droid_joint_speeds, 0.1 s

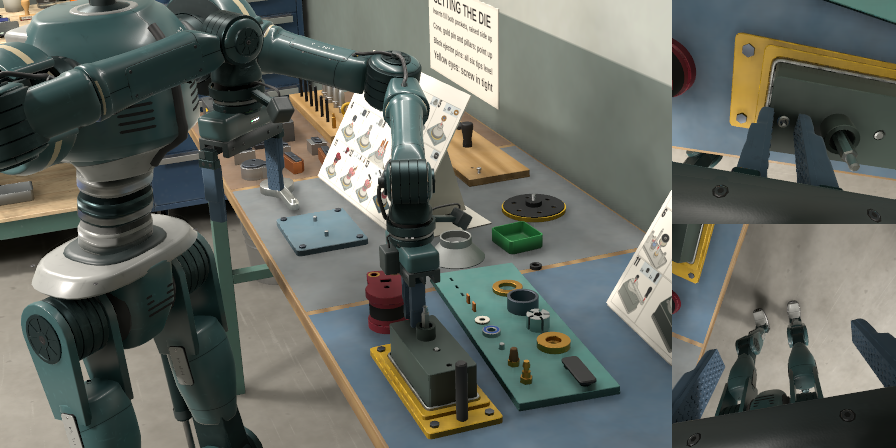R joints 106 41 -87 113 -74 97 -107, 392 -140 326, 0 0 -100, 0 -100 0, 110. L joints 78 18 -95 75 -99 78 107, 513 67 85, 0 0 -100, 75 -66 0, 19. Torso joints 508. Base. Camera 1243 -1143 832, -53 75 -39, 83 56 -6

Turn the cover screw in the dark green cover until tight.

[0.00, 0.00, 0.00, 0.00, 0.00, 0.00, 0.00, 0.00, 0.02, 0.00, -0.03, 0.00, 0.03, -0.02, 2.14, 0.82, 0.000, 0.000, 0.000, 0.00]
